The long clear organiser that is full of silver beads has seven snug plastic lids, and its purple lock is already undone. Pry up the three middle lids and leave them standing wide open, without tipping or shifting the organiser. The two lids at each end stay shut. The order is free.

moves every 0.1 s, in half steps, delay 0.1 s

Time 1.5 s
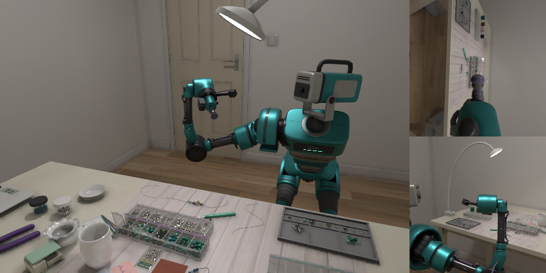C519 R507558459518535408502406465040e488607517

R488536455515552419500e506516499
R490532457522554420500e495486511
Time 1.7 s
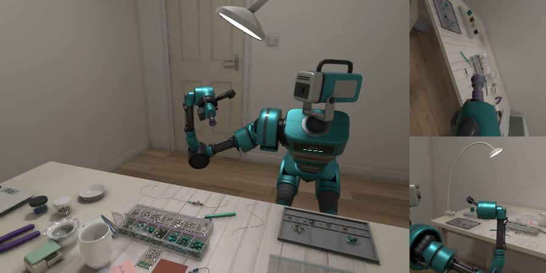C519 R505562454511532406467412466040e490614515

R492530457522556422500e489470510
R494526456522556422500e486458504
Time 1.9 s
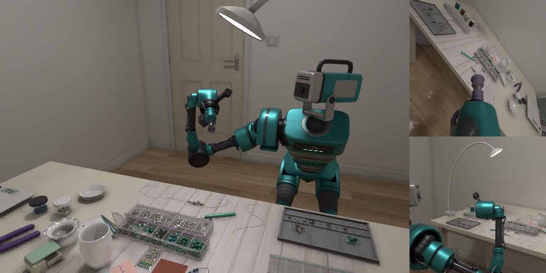C519 R504566449502538408435430470040e490613516

R494524458522556422500e485452494
R492522459522556422500e489456475
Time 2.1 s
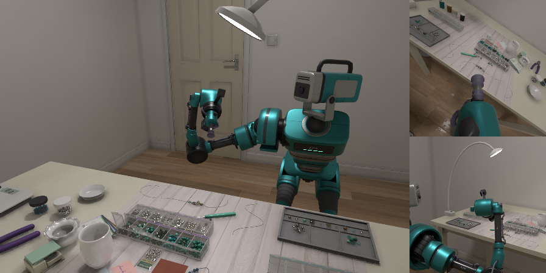C519 R504569444495547412413455481040e488609516

R492522459520560427500e494466454
R496522456519572443500e497456444
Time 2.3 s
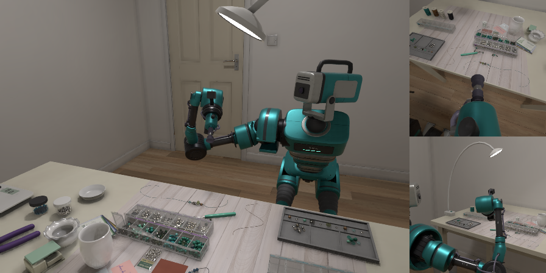C519 R503571440491556418401484499040e487604514

R496522454519586463500e496436442
R496522452521592473500e503426431
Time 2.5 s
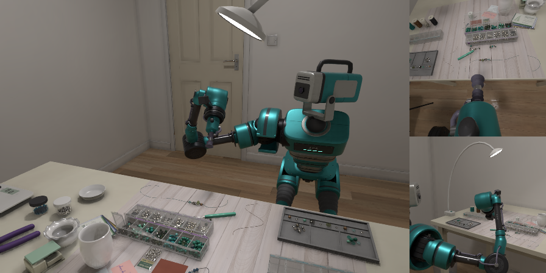C519 R502574434480565427404502528040e487599507

R494524452521592475500e514426421
R493524450519584475500e519420433
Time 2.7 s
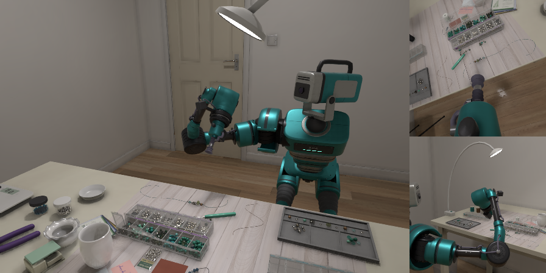C519 R502576429463573443420507560040e487591500

R493524450517578478500e525412444
R493530444516578486500e534416439
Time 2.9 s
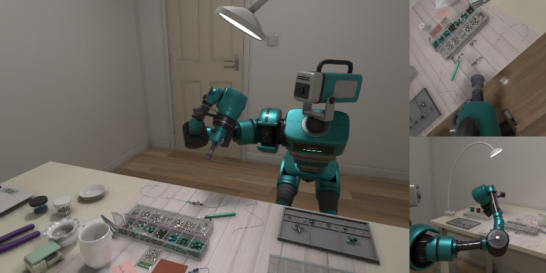C519 R501579423455581461444508582040e489583492

R489538433514582498500
R486544423511582519500
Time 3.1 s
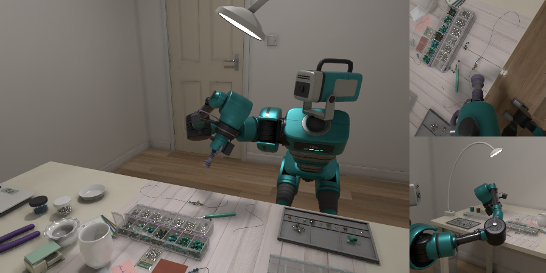C519 R499584415448584487480503598040e496570480

R485550417510578541500e596450390
R486544423509566549500e612470388
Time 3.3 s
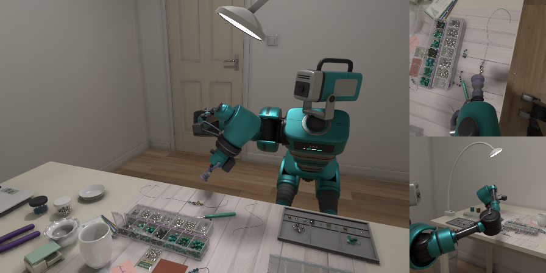C519 R498588408439579503503498600040e500567474

R488532439506548544500
R495522460504530528500
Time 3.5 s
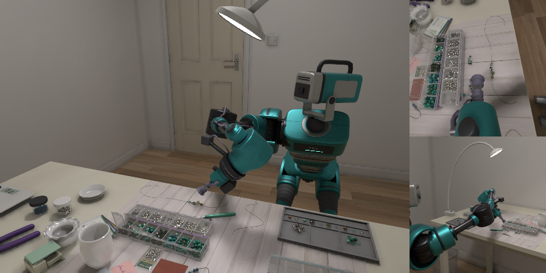C519 R496591400428566522527498596040e513563462

R500516482502512512500
R501508494
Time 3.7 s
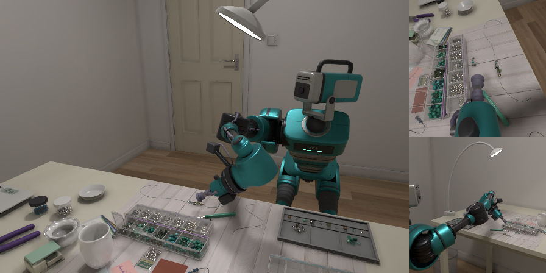C519 R495593397425559530537500593040e522565454

hold
hold
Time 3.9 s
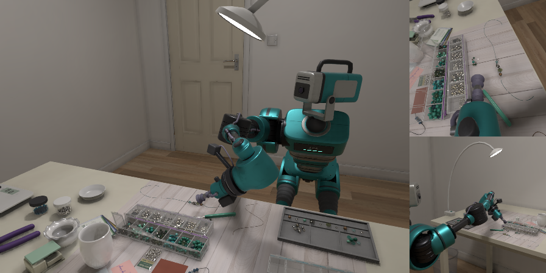C519 R495594397425559529536500593040e523566453

hold
hold
R500502500
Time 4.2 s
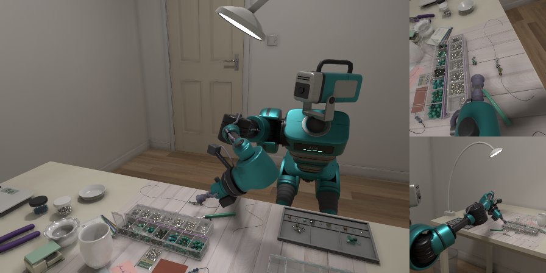C519 R495594396424559529536500593040e523566453

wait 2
R478518505500500498500
R457532508497502496500
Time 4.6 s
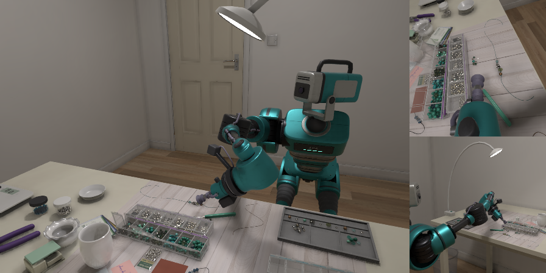C519 R495594396425559529536500593040e523566453

R454534506497502496500
R464528505499500496500
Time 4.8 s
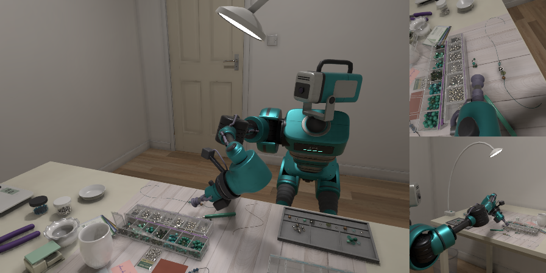C519 R491598397426560529537500593040e520568454

R476518501
R488510500
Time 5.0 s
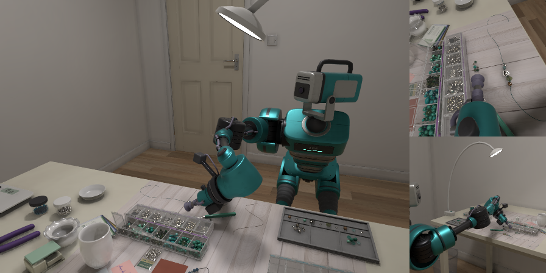C519 R486601398427561529537500593040e518570455

hold
R500502500
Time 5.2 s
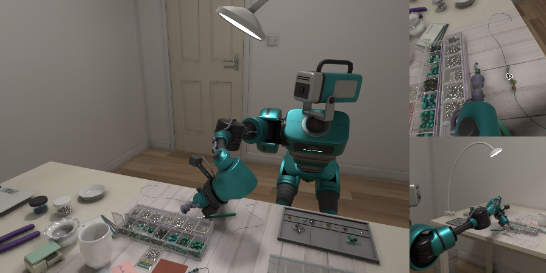C519 R485602398427561529537500593040e518571455

hold
hold
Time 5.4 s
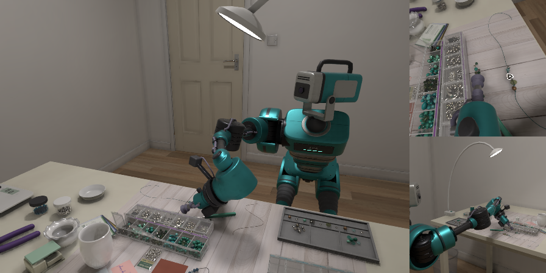C519 R485602398427561529537500593040e518571455

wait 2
R500498500
hold
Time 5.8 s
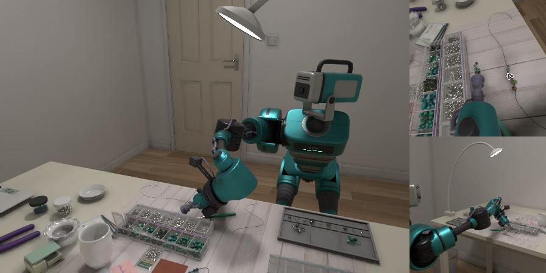C519 R485602398427561529537500593040e518571455

hold
hold
R499500496
